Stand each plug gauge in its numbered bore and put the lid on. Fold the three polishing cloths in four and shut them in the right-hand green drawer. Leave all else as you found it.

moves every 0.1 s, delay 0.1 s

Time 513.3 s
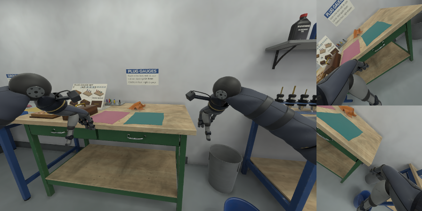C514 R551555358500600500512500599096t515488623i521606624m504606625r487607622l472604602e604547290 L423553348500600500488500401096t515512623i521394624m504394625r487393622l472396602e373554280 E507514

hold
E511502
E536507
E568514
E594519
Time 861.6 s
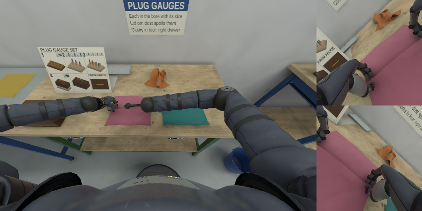C554 R483645347500600501493499600003t516542620i523559623m506561623r490540562l479539556e564579315 L427645348500600501489501401014t516465623i523435625m506437624r490458559l478459553e370560275 E500554

Rt501512496i499492498m499493498r500500497l500500498 Lt502482493i499510497m499509497
R501501500t501511496l500501498 Li499508498r499500499l500499499
Rt501509497i499493498m500495499r500501498l500501498 Lt501492497i499506499m500505499r499500499
Rt501507498i499494499l500501498 Lt500496499i499505499
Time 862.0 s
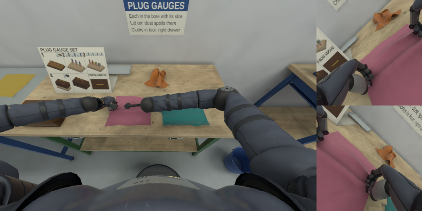C554 R483645347500600501493499600000t516543621i523559624m505558622r491540559l479540553e564579315 L427645347500600501489501401000t517451618i523442623m505445621r490457557l478459552e370560275 E500554

Rt501504499i499495499m500498500r499501498 Lt498516506i501496502m501494504r500503509l501503508
Rt501502499i499496499r499501499l500501499 Lt499509504i501496501m501496502
Rt500500501i500497499m501499500l500501499 Lt500503502i500500501m500500501r500501505l501501504
Rt500498501i500498500m501501501r500502499 Li500501500m500502500r500500497l501499498
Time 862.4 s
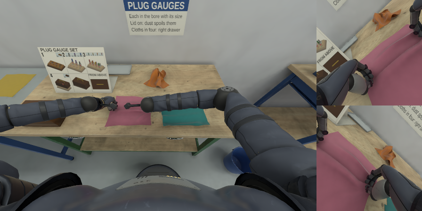C554 R483645347500600501493499600001t515543621i523559624m505558623r490541557l478541552e564579315 L427645348500600501489501401002t515458622i523441624m506443624r490460563l479461557e370560275 E500554

Rt500497501i500499500r500501500l500500501 Lt500500501i500501500m500501500r500500497
Rt500496501r500501502 Lt500502501r500500497l500500498
Rr500499503l501499503 Lt500504502i500499501m500499501r500499498l500500498
Rt500496502m500501501r500499504l501499503 Li500499501m500499501r500499499l500500499
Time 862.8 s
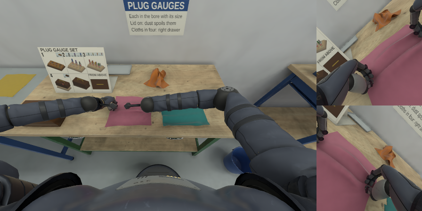C554 R483645347500600501493499600003t515541622i523558625m506559624r490542557l478541552e564579315 L427645348500600501489501401000t516457622i523441624m506444624r490460561l479460555e370560275 E500554

Ri500501501r500499504l501499503 Lt500504502r500499501l500500501
Rt500496502l500499503 Lr500500502
Rt500496501r500500503 Lr500500503l500500502
R500500500t500496501m500501500 L500500500t499504501
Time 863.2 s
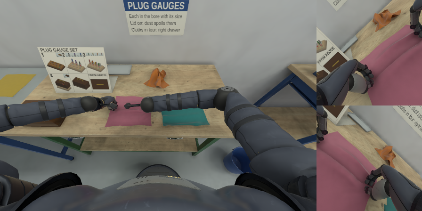C554 R483645347500600501493499600005t515539623i523558625m506559625r490541562l479540556e564579315 L427644348500600501489501401001t516458623i523440625m506443625r490459562l478460556e370560275 E500554

R500497500t500494501i500503500m500503500r500500502l500500502 L500497500t499508501i501498500m500497500r500500502l500500502
R500494500t500490501i500508500m500507500r500500502e500494502 L500494500t499512501i501495500m500492500r500500502
R500491500t500490500i500509500m500507500 L500492499t500513500i500493500m500490500r500500502l500500502
R500492499t500492500m500506500r500500502l500500501 L500493498t500508500i500495500m500493500
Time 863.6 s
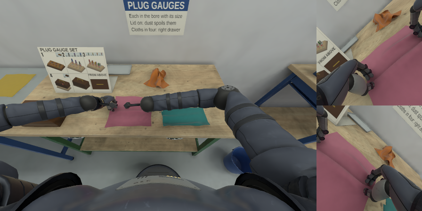C555 R483643346500600501493499600017t515531624i523563625m506564625r490541565l478540558e564578315 L427643347500600501489501401014t515467624i524437625m506438625r490459564l478460558e370559274 E500554

R500496498500499500500t500493500i500506500m500506500r500499501 L500496498t500509500i500493500m500493500r500501501
R500499497500498500500t500493500i500506500m500506500 L500499498i500494500m500494500
R500500497t500494500i500506500m500506500l501500501 L500500498t500508500i500493500m500493500l501501501
R500501498500499500500t500494500i500506500m500506500 L501501497t500506500i500494500m500494500
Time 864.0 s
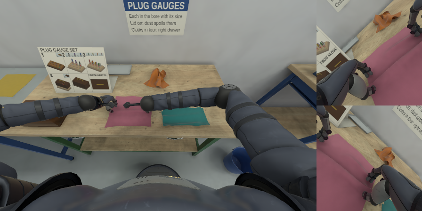C554 R483641346500600501492499600034t515522624i523571625m506571625r490540566l478540559e565576315 L427641347500600501489501401032t515476624i524429625m506429625r490460566l478460559e370558273 E500554

R499502497500499500500t500494500i500506500m500505500 L501502497t500507500i500494500m500494500
R499503497500499500500 L500503497
R500504498500499500500 L500503498
R500505499 L500504499
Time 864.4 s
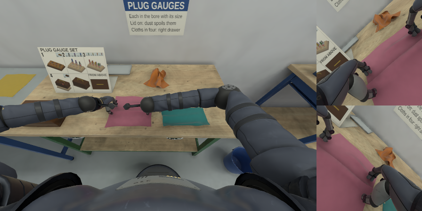C554 R483642345500600501490499600046t515516624i523578625m507577625r490540566l479540560e565577315 L427642346500600501489501401046t514484624i524423625m506423625r490460566l479461560e369559273 E500554

R500505500 L500505500
R500504500 L500505500
R500504500 L500504500
R500503500 L500503500
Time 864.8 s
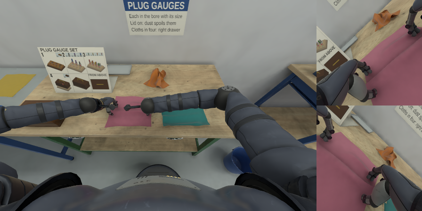C554 R483644345500600501490499599047t515516624i523578625m507577625r490540566l479540560e565578315 L427644345500600501489501401047t514484624i524423625m506422625r490460566l479461560e370560273 E500554

R500503500 L500502500
Rt500497500i500502500m500503500 L500503500t501503500i500497500m500497500
Lm500496500
Lt501504501m500496501
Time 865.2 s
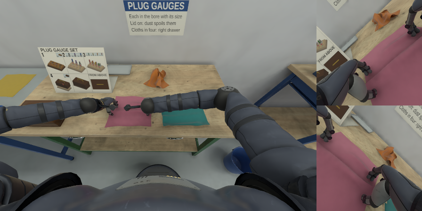C554 R483645345500600501490499599048t515515624i523579625m506578625r490540566l479540560e565578315 L427645346500600501489501401048t514485624i524422625m506421625r490460566l479461560e370560274 E500554

Rt501497501m500502501 Lm500497501
R500503500t501494501i500503500m500505501 L500503501t502506501i500496500m500495501
R500503501t501493501 L500503502t502507500i500497500
R500504502t501491500i500505500m500507500 L500503502t502509500i500496500m500493500
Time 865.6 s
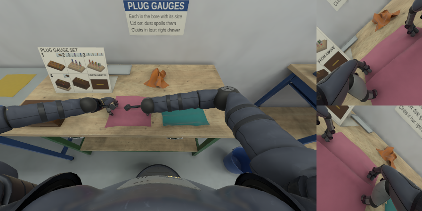C554 R483645345500600501490499599053t515513625i523581625m507581625r490540566l479540560e564578315 L427644346500600501489501401054t514487625i524418625m506418625r490460566l479461560e370560274 E500554

R500504503t501491500m499506500 L500503502t502508500m500494500
R500504503t501490499i500505500m499508499 L500503502t501509499i500496500m500492500
R500503503t501491499 L500503503t501507499
R500503502t501491499i500504500m500508500 L500503503t501508499i500495500m500493500
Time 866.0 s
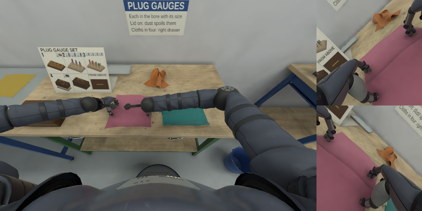C554 R482645347500600501490499599068t515505624i523586625m506589625r490540566l479540560e564578315 L428645347500600501489501401068t516496624i524414625m506411625r490460566l479461560e370560275 E500554

R500503502i500503500 L500502502500500500500m500494500
R500502503t500493500i500505500m501507501 L500502502t500506500i500495500m499492500
R500502503 L500502503
R500503503t500495500i500505500m501507500 L500502503t499506500i500495500m500492500
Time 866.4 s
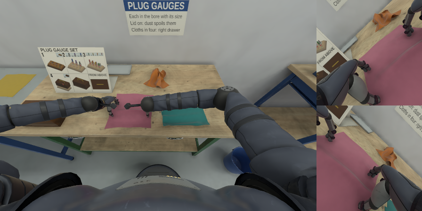C554 R483645348500600501490499599082t516496624i523591625m506595625r490540566l479540560e564578315 L428645348500600501489501401080t516502624i524409625m506406625r490460566l479461560e371560276 E500554

R500503503t500498500 L500502503
R500502503t500497500i500504500m500507500 L500502503t499503500
R500502503 L500502503t500499500i500501500m500498500
R500502503t499497500i500504500m500506500 Lt500492501i500504500m500503500l500500499
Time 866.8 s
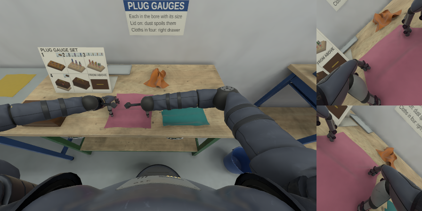C554 R482645349500600501490499599091t516492624i523596625m507601625r490540566l479540560e564578315 L428645349500600501489501401087t515506624i524405625m506402625r490460566l479461560e371560276 E500554

R500502503i500503500 L500502502t500487502i500506501m500506501r500500497l500500497
R500502504t499496499i500504500m500506500 Lt500485502i500506501m500508501l501500497
R500502504t499497499i500503500e499497501 Lt500489501m500506500r500500497
R500502503t500498499 Lt500495500i500501500m500502500r500500497l501499497
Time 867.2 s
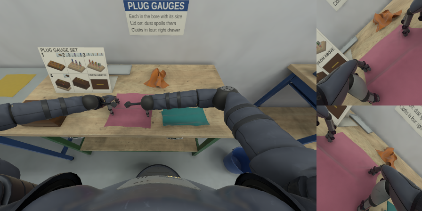C554 R482645350500600501490499599096t515489623i524601625m507605625r490540566l479540560e564578315 L428644350500600501489501401072t515497625i524412626m506408626r490460563l479461557e371560277 E500554

R500502503i500499500m500501500 L499503500t501499500
R500502503t500509503i500493501m500493501r500500499l500500499 Li500499499r500499498
Rt500515504i500490501m500489501r500500497l500500497 Lt500501499l500499499
Rt500512504i500493501m500491501 Lm500499500r500499500l500500501
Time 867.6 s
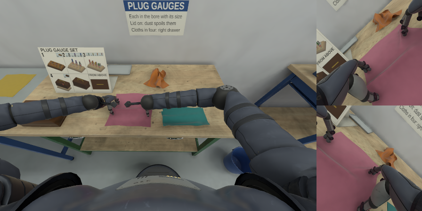C554 R482645351500600502490498599096t515490624i524598626m507605625r490540565l479540559e563578315 L428645350500600501489501401070t515496625i524412626m506409625r490460561l479460555e371560277 E500554

Rt500506502i500498500m500495500r500500497 Lr500499501
Rt501502501r500500497l500500498 Lt500499500i500501500m500501500r500500502l500501502
Rt501500500i500502499m499500500l500500498 Li500502500r500500502l500501502
Rt501499500m500501500r500501498 Lr500500502
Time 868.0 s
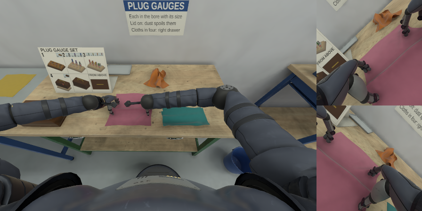C554 R482645351500600501490499599085t514496625i524594626m507598625r490540562l479540556e563577315 L428645350500600501489501401071t515497624i524412625m506409625r490459562l479460556e371560277 E500554

Rr500501500 Lm500501500r500500502l500500502
R500501500r500501502l500500501 L499500500
R500496500t501499500l500500502 L499496500
R500492500i500501500r500500502 L500492500i500499500r500500501e499492500
R501489500i500502500r500500502l500500502 L501489500t500501500i500498500m500499500l501500501e499492500
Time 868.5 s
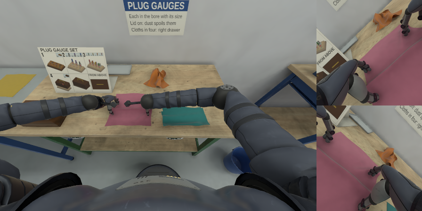C554 R482644350500600501490499599087t515495625i524595626m507599625r490541562l478540556e563577315 L428644350500600501489501401069t515496625i524413625m506410625r490459564l478461558e371560276 E500554

R501492499t500502500i500501500m500497500r500499503l501499503 L501491500t500499500m500501500r500500502
R501496500 L500496500l500500501
Rt500502499i500497500m500495500 L499499501i500501500
R501500501t500502499i500497500m500496500 L499500502500499500500t500491500i500506500m500505500r500500499l500500499
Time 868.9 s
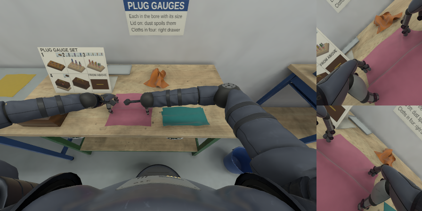C554 R482641351500600501490499599086t515496625i524596626m506597625r490540565l479539559e564576316 L428641350500600501489501401069t515495625i524411625m506411625r490460566l479461559e370558276 E500554

R501500500t500503500 Lt500498500i500501500m500501500r499500500l501500500
Rt500501500m500499500 Lt500490500i500505500m500505500r500500498l500500499
Rt500507501i500496500m500496500r500500499l500501499 Lt500502500i500499500m500501500r500500501l500500501
Rt500504500i500497500m500497500r500500501l500501500
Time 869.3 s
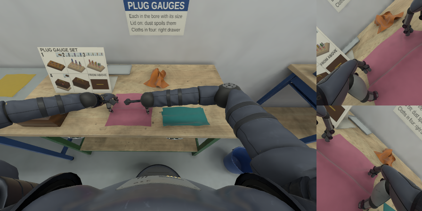C554 R483641351500600501490499599080t515499625i524593625m506593625r490540566l479539559e564575315 L428641350500600501490501401061t515490625i524415625m506414625r490460565l479461559e371558276 E500554

Lm500499500
Ri500499500m500498500r500500501l500500501
R501500500t500508500i500495500m500495499r500501498l500500499
Rt499503500i500497500m500497500r499500500l500499500
